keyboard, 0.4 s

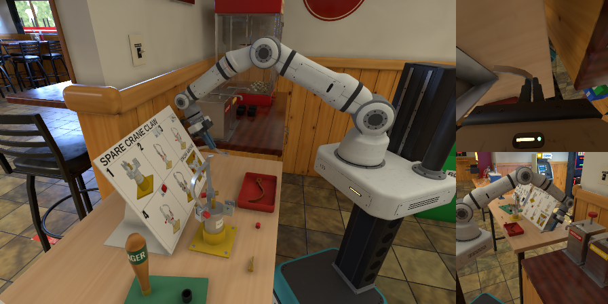R -63 459 933, 49 86 -15, 43 -9 90, 4. Base. Camera 1423, 1 46 89, 100 -1 0

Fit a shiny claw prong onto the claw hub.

> d24 r30 s29 i10 e11 j7 x4
